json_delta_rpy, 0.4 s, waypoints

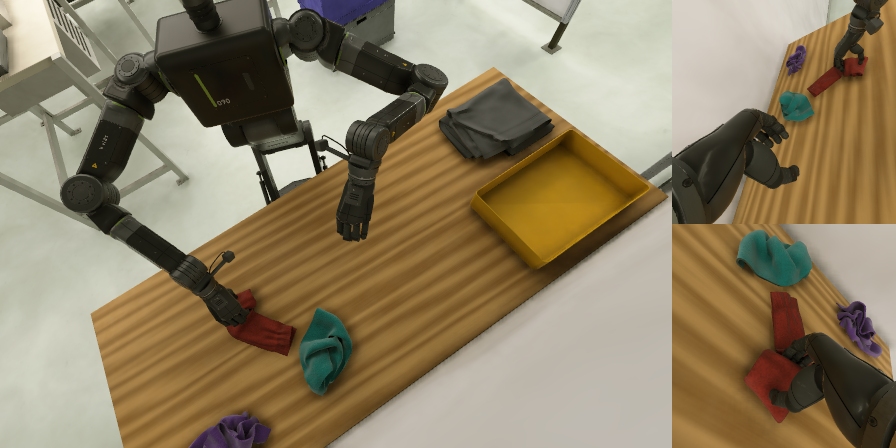R 546 -170 831, -13 -7 -99, 89 44 -15, 43, tips 15 18 124, 21 75 126, 4 76 125, -13 76 121, -27 78 109. L 464 227 1068, 0 0 -100, -85 53 0, 45, tips 15 -17 125, 21 -77 125, 4 -77 125, -13 -76 121, -27 -79 109. Base. Camera 793 225 1786, -42 -5 -91, 18 97 -14

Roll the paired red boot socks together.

{"right": {"position": {"x": -1.7, "y": -0.3, "z": -2.8}, "rotation": {"roll": -3.9, "pitch": 7.9, "yaw": -0.3}, "grip": 0.30, "thumb": {"thumb_x": 0.1, "thumb_y": 7.6, "thumb_z": 0.0}, "index": {"index_x": 0.0, "index_y": -8.7, "index_z": 0.0}, "middle": {"middle_x": 0.0, "middle_y": -7.1, "middle_z": 0.0}, "ring": {"ring_x": 0.0, "ring_y": -7.7, "ring_z": 0.0}, "little": {"little_x": -0.1, "little_y": -8.8, "little_z": 0.0}}, "left": {"position": {"x": 0.4, "y": -0.1, "z": -0.3}, "rotation": {"roll": -0.2, "pitch": 0.2, "yaw": -0.4}, "thumb": {"thumb_x": 0.1, "thumb_y": 0.2, "thumb_z": -0.4}, "index": {"index_x": 0.0, "index_y": -0.3, "index_z": 0.0}, "middle": {"middle_x": 0.2, "middle_y": -0.8, "middle_z": 0.4}, "ring": {"ring_x": -0.2, "ring_y": -0.5, "ring_z": 0.2}, "little": {"little_x": -0.2, "little_y": 0.0, "little_z": 0.4}}}
